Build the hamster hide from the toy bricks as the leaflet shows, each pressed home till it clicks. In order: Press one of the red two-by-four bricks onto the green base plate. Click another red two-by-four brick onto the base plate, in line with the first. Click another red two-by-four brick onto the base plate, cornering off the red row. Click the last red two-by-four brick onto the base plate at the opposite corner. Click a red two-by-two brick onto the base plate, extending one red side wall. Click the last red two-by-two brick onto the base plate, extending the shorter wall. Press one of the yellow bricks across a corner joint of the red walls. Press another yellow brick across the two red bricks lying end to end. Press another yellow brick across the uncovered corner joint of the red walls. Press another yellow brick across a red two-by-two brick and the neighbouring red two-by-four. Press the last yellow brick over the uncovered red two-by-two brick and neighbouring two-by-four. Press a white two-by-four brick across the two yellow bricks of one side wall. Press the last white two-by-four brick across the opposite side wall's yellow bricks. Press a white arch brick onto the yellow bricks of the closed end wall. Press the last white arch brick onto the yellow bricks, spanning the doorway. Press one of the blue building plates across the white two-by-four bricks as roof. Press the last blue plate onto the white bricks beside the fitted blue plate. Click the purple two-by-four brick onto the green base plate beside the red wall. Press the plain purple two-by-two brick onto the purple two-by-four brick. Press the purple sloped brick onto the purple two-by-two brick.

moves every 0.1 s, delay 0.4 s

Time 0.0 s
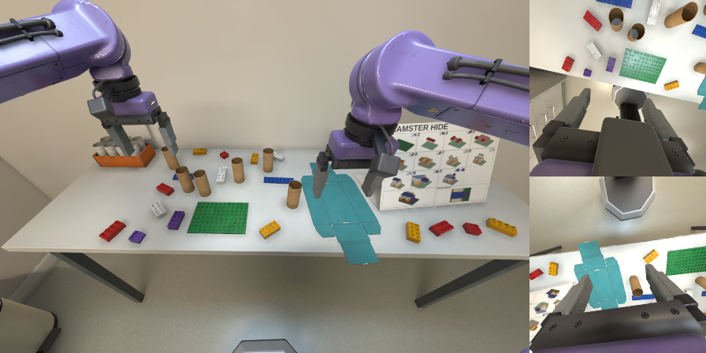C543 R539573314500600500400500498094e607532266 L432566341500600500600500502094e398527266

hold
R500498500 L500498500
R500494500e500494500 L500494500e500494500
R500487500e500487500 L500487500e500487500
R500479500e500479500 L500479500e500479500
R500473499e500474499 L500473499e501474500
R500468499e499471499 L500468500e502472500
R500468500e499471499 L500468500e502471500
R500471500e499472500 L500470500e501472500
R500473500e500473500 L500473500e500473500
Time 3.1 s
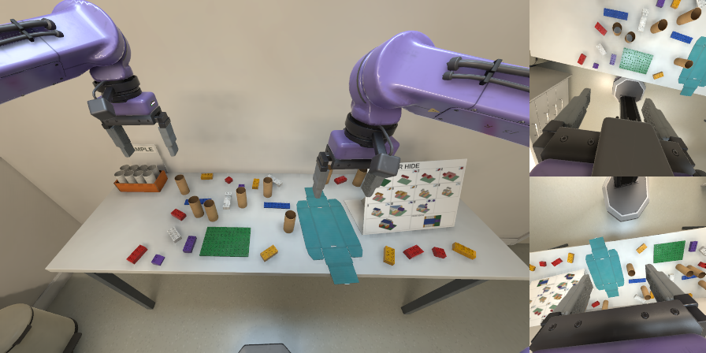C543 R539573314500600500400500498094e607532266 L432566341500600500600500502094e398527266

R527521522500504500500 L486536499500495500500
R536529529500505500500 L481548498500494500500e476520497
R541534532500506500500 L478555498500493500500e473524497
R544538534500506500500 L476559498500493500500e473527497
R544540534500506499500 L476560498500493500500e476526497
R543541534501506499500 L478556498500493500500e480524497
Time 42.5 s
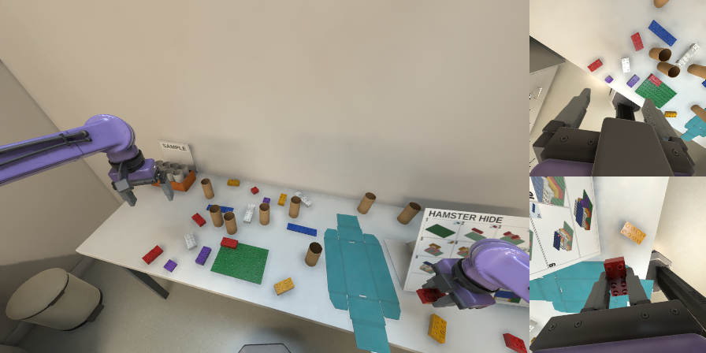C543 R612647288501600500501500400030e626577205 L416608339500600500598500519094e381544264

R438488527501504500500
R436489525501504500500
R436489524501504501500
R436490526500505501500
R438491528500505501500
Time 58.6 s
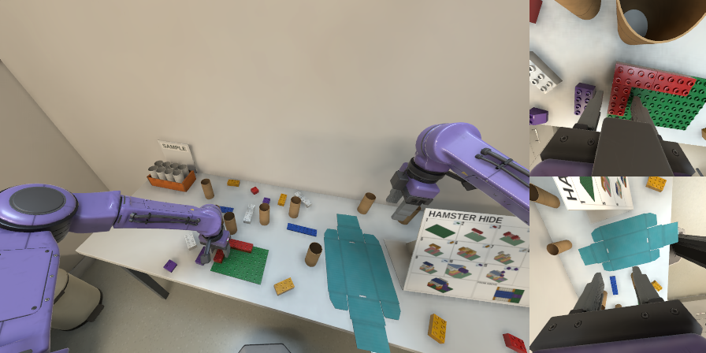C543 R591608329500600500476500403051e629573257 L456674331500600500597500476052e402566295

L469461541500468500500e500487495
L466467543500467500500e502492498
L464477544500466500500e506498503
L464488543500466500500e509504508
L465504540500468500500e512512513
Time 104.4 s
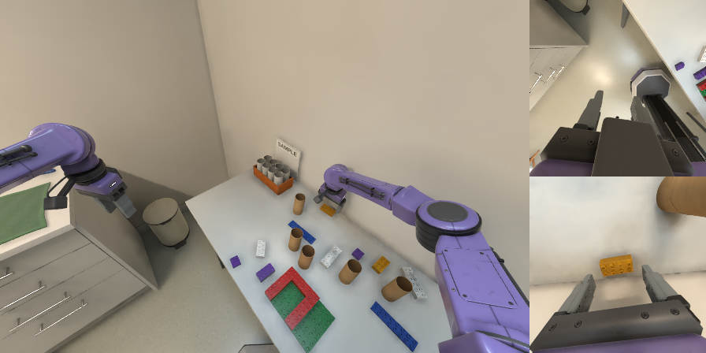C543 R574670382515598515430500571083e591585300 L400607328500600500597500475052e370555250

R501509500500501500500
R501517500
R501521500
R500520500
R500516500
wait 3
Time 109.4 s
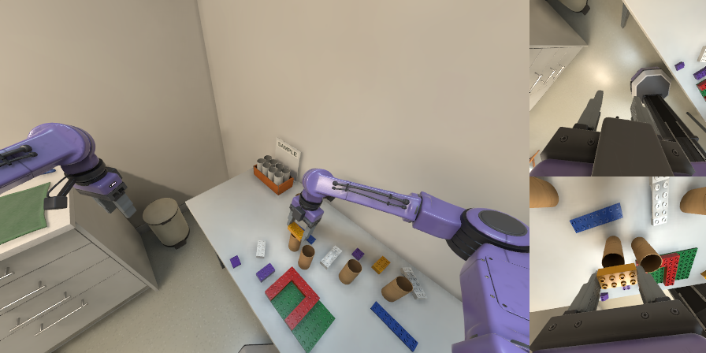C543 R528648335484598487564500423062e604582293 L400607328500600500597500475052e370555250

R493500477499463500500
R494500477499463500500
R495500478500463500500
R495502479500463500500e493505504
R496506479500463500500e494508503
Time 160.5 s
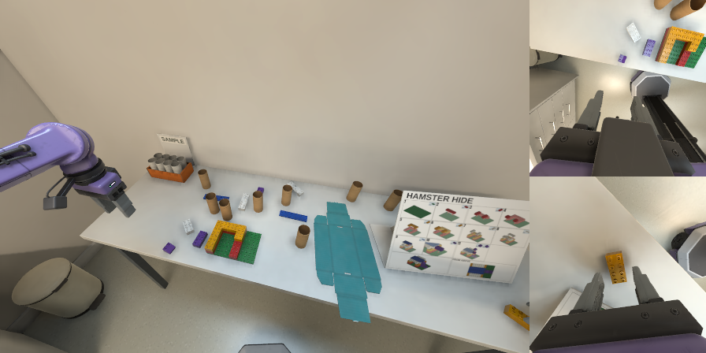C543 R696670278500600500421500439051e631592230 L399607328500600500597500477052e371554249

hold
R500504500
hold
hold
hold
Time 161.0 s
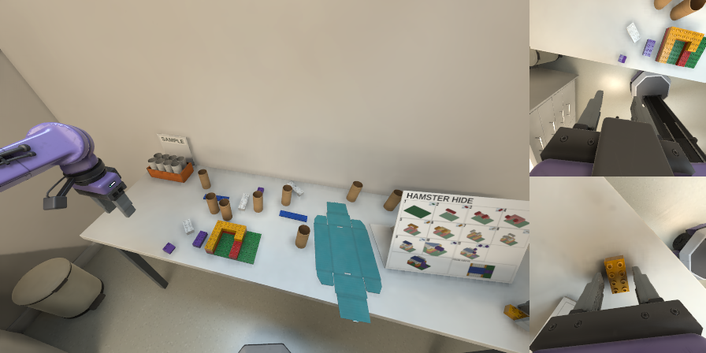C543 R696678279500600500422500438051e631593235 L399607328500600500597500477052e371554249

R500500500500500500469
hold
hold
hold
R499499500
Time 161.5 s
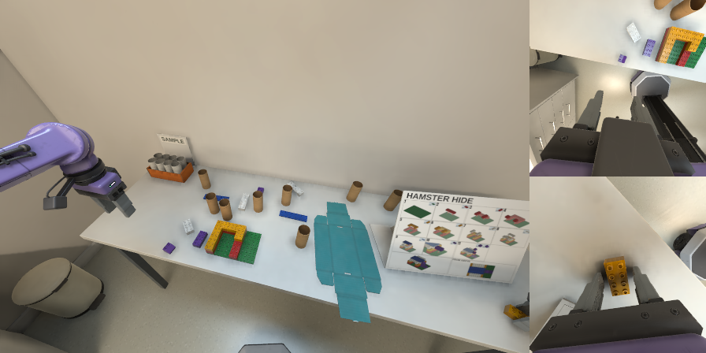C543 R696679279500600500421500438051e631594235 L399607328500600500597500477052e371554249

R496496500500499500500
R491493502500497500500
R480487504500494500500
R470482507500492500500
R458477509500488500500
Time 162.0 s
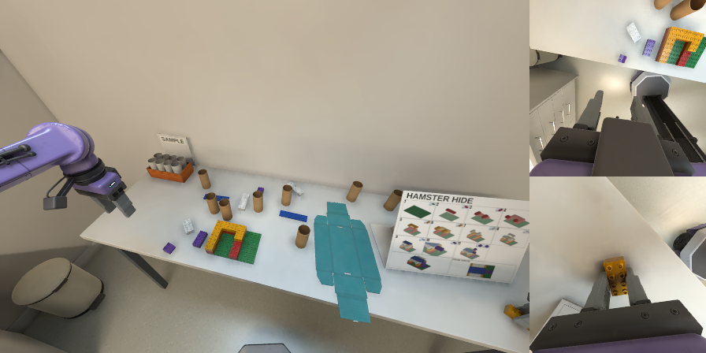C543 R696679279500600500421500438030e631594235 L399607328500600500597500477052e371554249

R449477512501486500500
R440480514500483500500e491507464
R435485515500482501500e491505470
R432488516500480501500e493505479
R431490516500480501500e495502485
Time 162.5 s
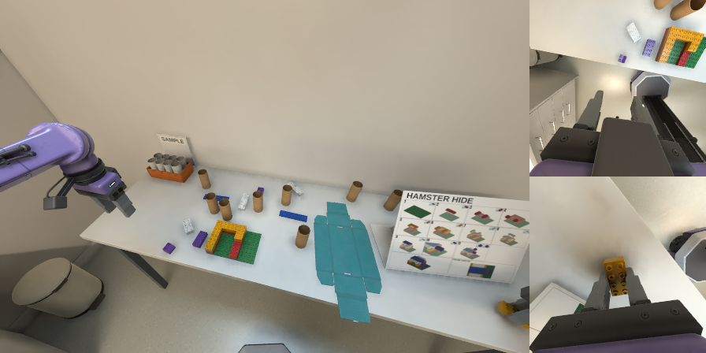C543 R687674281500600500427500431030e631592225 L399607328500600500597500477052e371554249

R431491517500480501500e496500488
R431491517500481501500e498500494
R430491517500481501500
R430491516500480502500
R430492516500480501500
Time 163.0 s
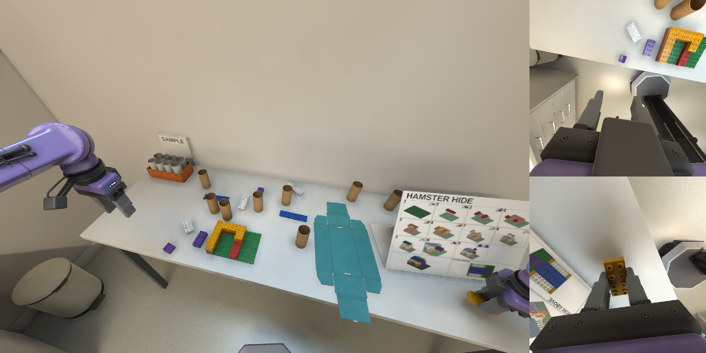C543 R661667287501600500448501415030e627594212 L399607328500600500597500477052e371554249

R430493516499480501500
R430493517500481501500
R430493517500480501500
R431494516500480501500
R430494516500480501500
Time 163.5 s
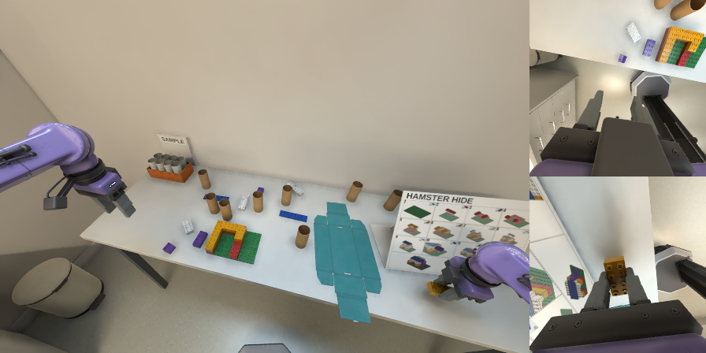C543 R635663293501600500471501404030e627593211 L399607328500600500597500477052e371554249

R431495516499481501500
R431495516500481501500
R431495516500480501500
R431496516500480501500
R431496516500480501500
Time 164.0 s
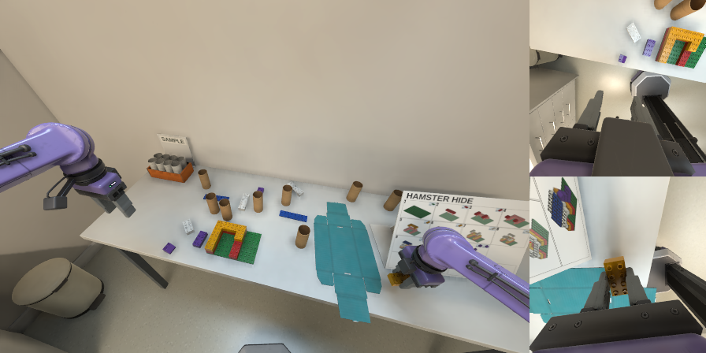C543 R603660301501600500503500400030e631587224 L399607328500600500597500477052e371554250

R431497516500481501500
R431498516500481501500
R431498517500481501500
R431498517500480501500
R431498517500480501500
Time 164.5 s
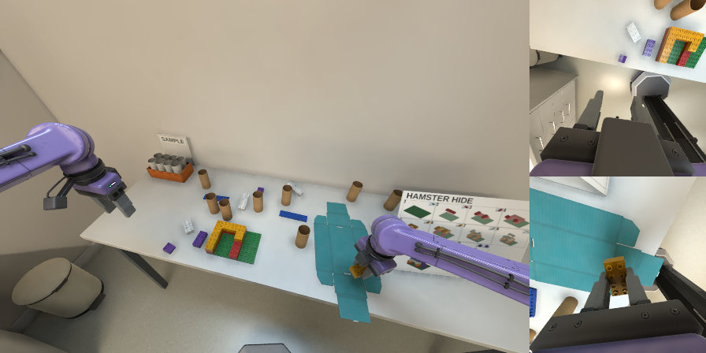C543 R574658308501600500531500405030e631578252 L399607328500600500597500477052e371554249

R431499517500480501500e445493555
R431500517500481501500e445500548
R430500518501481501500e443503542
R431500518501481501500e442505536
R431501517501480501500e439507531
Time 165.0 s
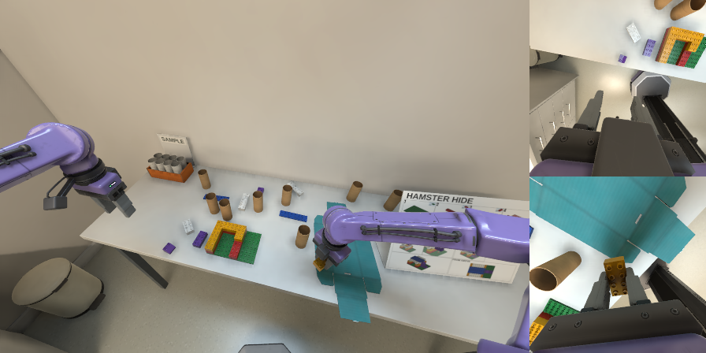C543 R545657315501600500557499418030e614568283 L399607328500600500597500477052e371554249

R431501517501480500500e438510526
R431501517501480500500e437512521
R431501518501481501500e436515516
R432504518501481501500e438516510
R434507517501482501500e437521506
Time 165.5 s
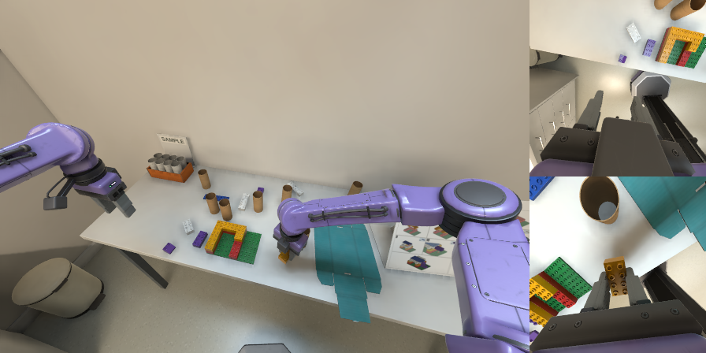C543 R516658322500600499578499437030e590569301 L399607328500600500597500477052e371554249

R441510516501483501500
R449513514501486501500
R464513511501489500500
R476510508501493500500
R488505506
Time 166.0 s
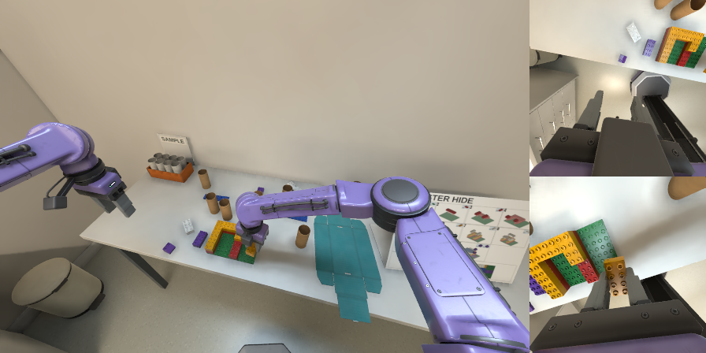C543 R487659328500600499592499462030e563575308 L400607328500600500597500477052e371554249

hold
hold
hold
hold
hold
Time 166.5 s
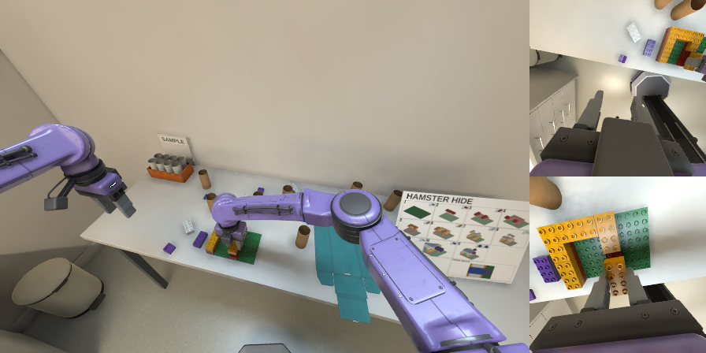C543 R472665332501600499597499476030e547583306 L400608328500600500597500477052e371554249

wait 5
R500510500
R501518501
R501521501e498515498
R501515502
R500509501
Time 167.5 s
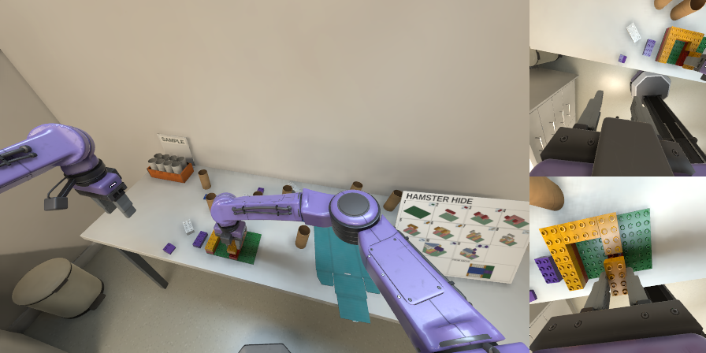C543 R471665333500600500597500476030e546583306 L400607328500600500597500477052e371554249

R500505501
R500504500
R500504500
R500507500
R501510500
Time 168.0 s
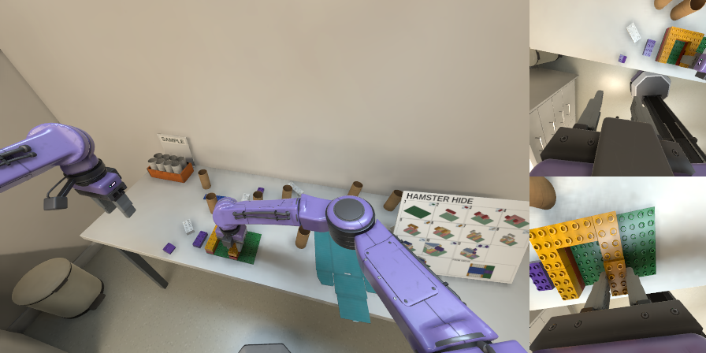C543 R471671333500600500597500476030e545587306 L400607328500600500597500477052e371554249

R501514500
R501518500
hold
hold
R501509500
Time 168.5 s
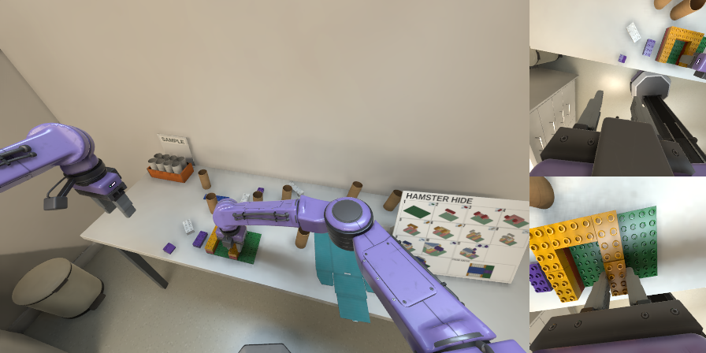C543 R471672334500600500597500477030e544588306 L399607328500600500597500477052e371554250

R501503500
R501502500
hold
hold
hold
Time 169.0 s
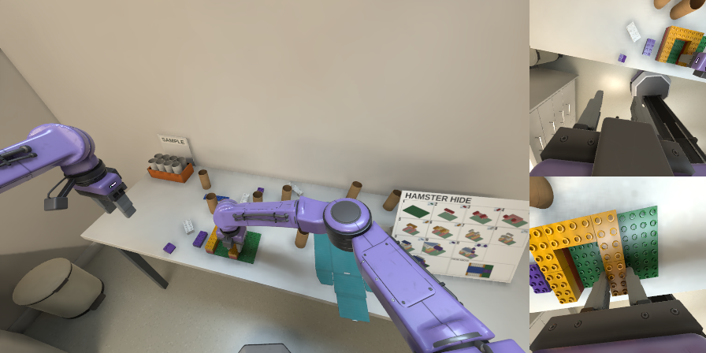C543 R471673335500600501597500477030e544589306 L399607329500600500597500477052e370554251

hold
R500501500499500500521 L502502503500499500500
R500499500 L503504506500496500500
R500493500 L507510512500492500500
R502485500 L510517517500488500500
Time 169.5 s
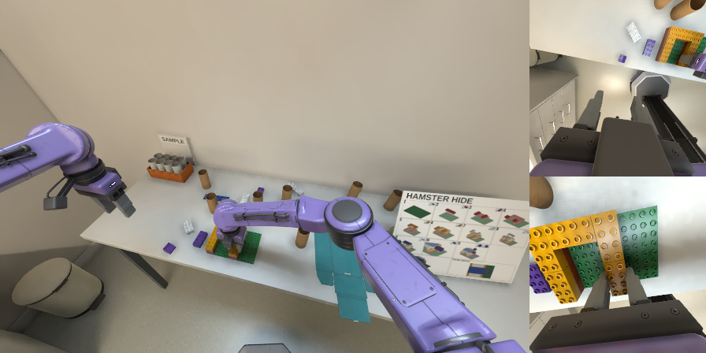C543 R471673334500600500597500477030e545588306 L400607328500600500597500477052e371554250

R506473499e512486504 L514529523500484500500
R510463499e518480505 L516539527500481500500
R519454499e528473506 L517548529500480500500
R529451498e535469505 L518553530501480500500
R541454497 L517556530501480500500
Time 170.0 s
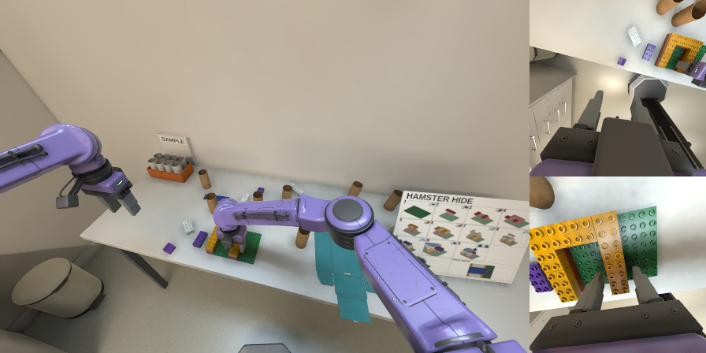C543 R471671333500600500597500477051e545587306 L401610332500600500599500484052e373551253

R550460496 L517557529501480500500e521512541
R557466495 L517558528501480500500e522518540
R561470495 L517559528501480500500
R563472495 L516560527502481500500
R564473495e559483481 L515559526501482500500
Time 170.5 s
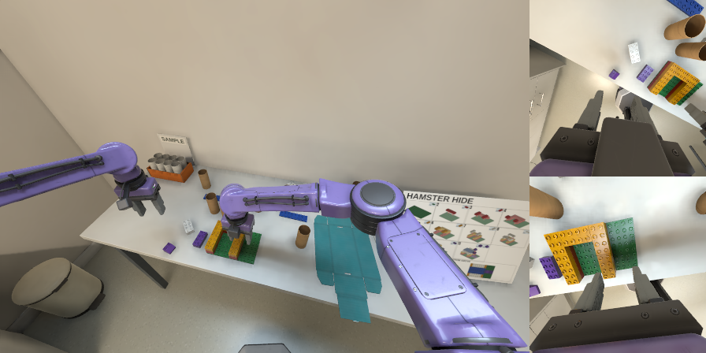C543 R480653333500600500597500477051e557576308 L408629343500600499599501512052e381550268

R564473494e558488477 L513555522501485500500
R563473494 L511549518501487499500
R564473494 L508538513502491499500
R564473494 L504526508502494500500
R563472494e549496462 L502513504501497500500
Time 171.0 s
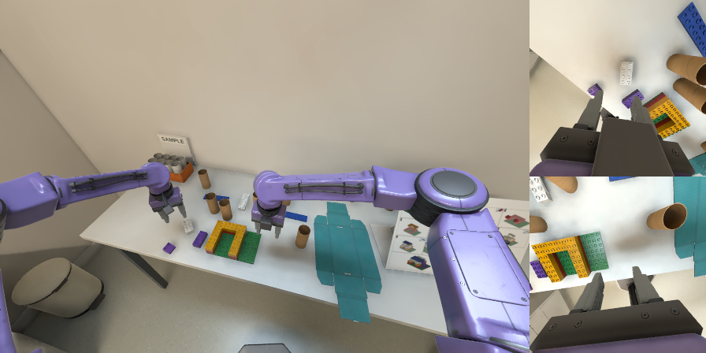C543 R505640331499600500597501476051e582565303 L415654355499600499592501540052e392558286

R563472494
R564473494
R564474494 L500500500
R564475494
R564475495
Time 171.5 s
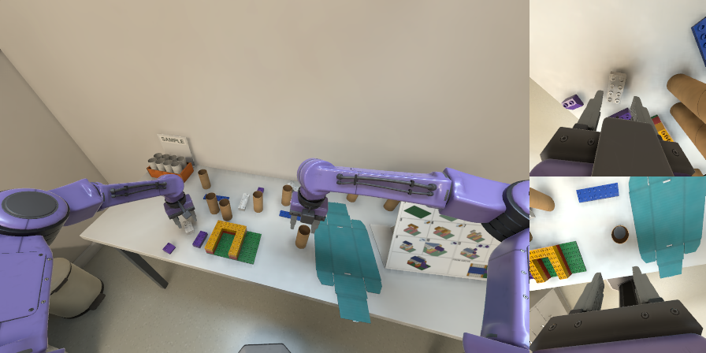C543 R532628328499600500597501476051e606561289 L418670360500600500586500552052e399568293

R565476495
R565477495
R561479495
R553482495
R540487496
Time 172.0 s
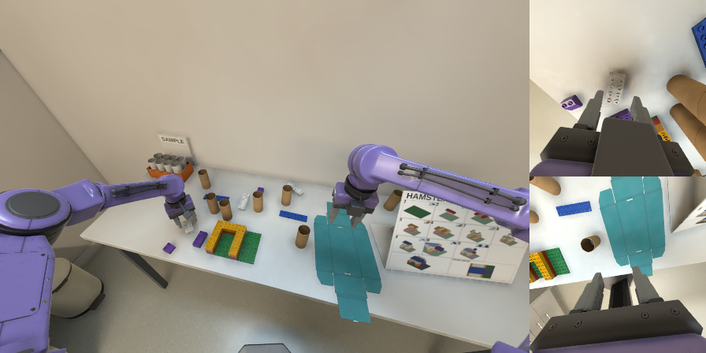C543 R558617326499600500597501477051e622563270 L418670361500600500586500552052e399568294

R527491498
R515495499
hold
hold
hold
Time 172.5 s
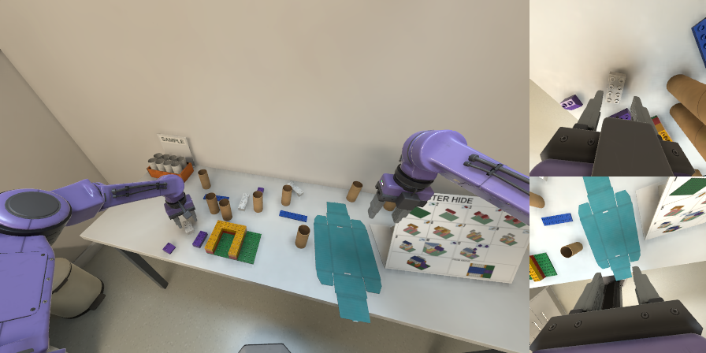C543 R582608324499600500597501477051e629568256 L418670361500600500586500552052e399568294

L498505500
L496510500
L494517500
L494521501e501515502
L496521501e502516503
L498517500e501512501
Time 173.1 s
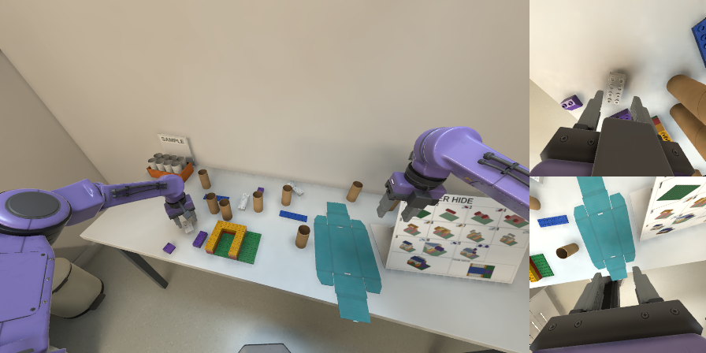C543 R586607323500600500597500477051e630569254 L418670361500600500586500552052e399568294

L500509500e500507500
Le500504501
L500501500
hold
hold
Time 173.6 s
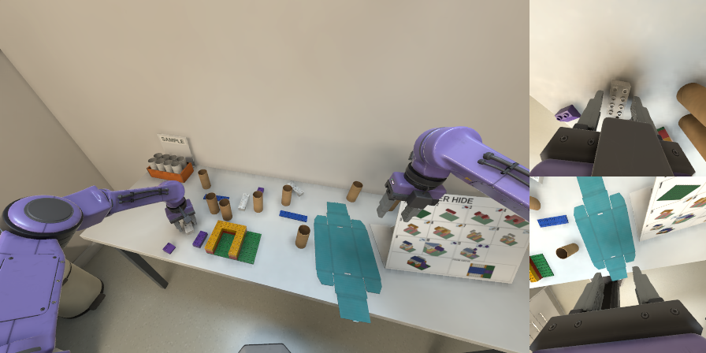C543 R586607323500600499597500477051e630569254 L416678361500600500586500552052e400574295

L500500500500500500469
hold
hold
hold
R500500500 L501497499
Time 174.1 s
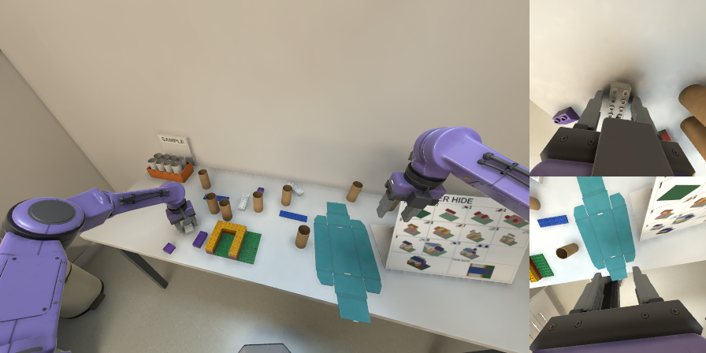C543 R586607323500600500597500477051e630569254 L416679361500600500586500552052e400575295

L503493499500502500500
L507486497500505500500
L513478494500509500500
L522472490500514500500
L530468487500520500500
L537470485500525500500
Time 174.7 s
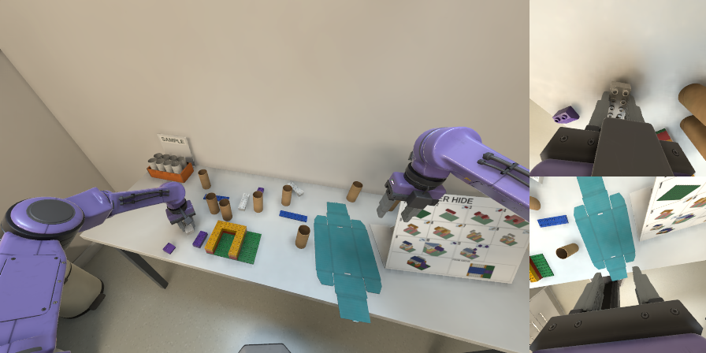C543 R586607323500600500597500477051e630569254 L417678361500600500586500551031e400574295

L542473483500528500500e501481496
L544479482499529500500e504486499
L545485481499530500500e506491501
L542492483499528500500e509494504
L537499484500525500500e509498505
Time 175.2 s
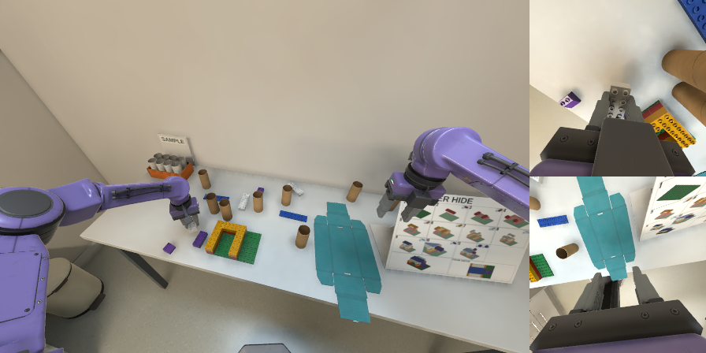C543 R586607323500600499597500477051e630569254 L426667357500600501595500531031e399565293

L530503488500520500500
L521505491500514500500
L512504495500508499500
hold
hold
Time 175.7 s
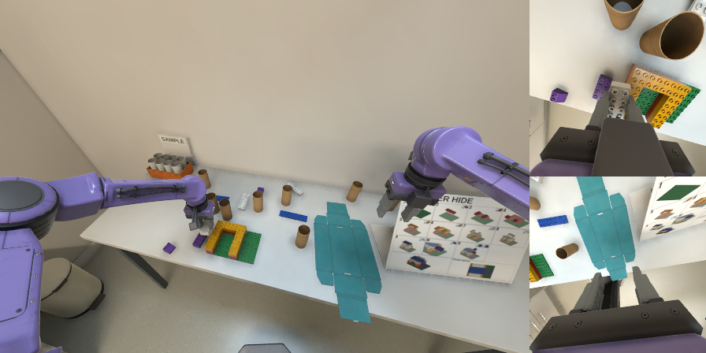C543 R586607323500600500597500477051e630569254 L444661349500600500599500490031e401560293

L500500500
hold
hold
hold
hold
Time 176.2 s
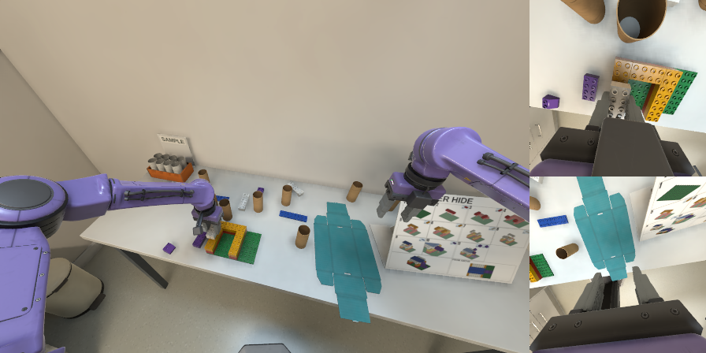C543 R586607323500600500597500477051e630569254 L450663347500600500597500477031e403561294

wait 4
L500504500
L500507500
L500510500
L500509500
L500507500
L499505500
L500503500
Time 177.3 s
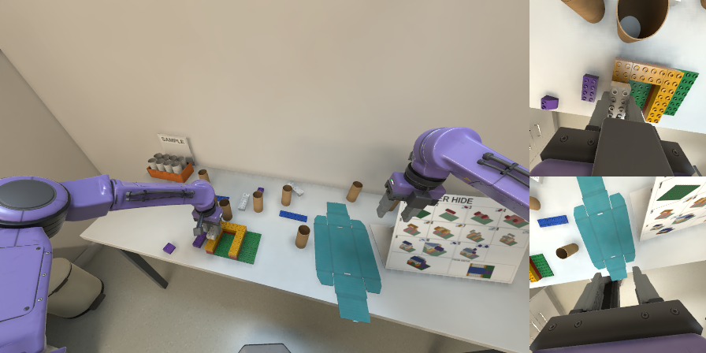C543 R586607323500600500597500477051e630569254 L450664347500600500597500477031e404562295

L500504500
L500506500
L500509500
L500513500
L500517500
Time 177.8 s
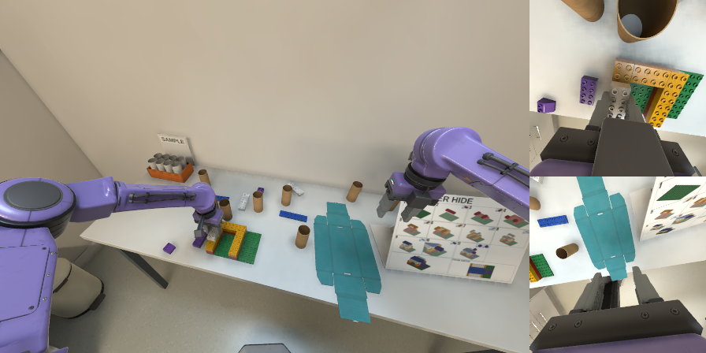C543 R586607323500600500597500477051e630569254 L450667347500600500597500477031e404563295

L500517500500500500500
hold
L499512500
L499507500e498505500
L499506500
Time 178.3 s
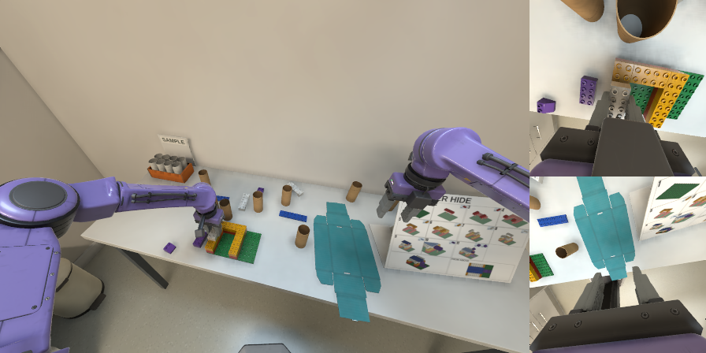C543 R586607324500600500597500477051e629569255 L450667348500600501597500477031e405564298

hold
hold
L500506500
hold
L500505500
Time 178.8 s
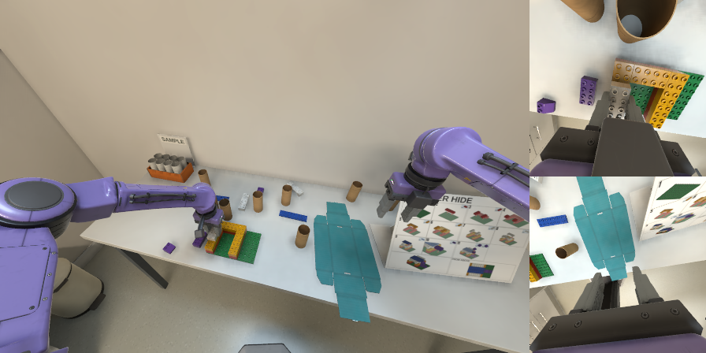C543 R586607323500600500597500477051e629569254 L450667347500600501597500477031e404563296

L500502500
L500499500
L500495500
L500493500
L500493500
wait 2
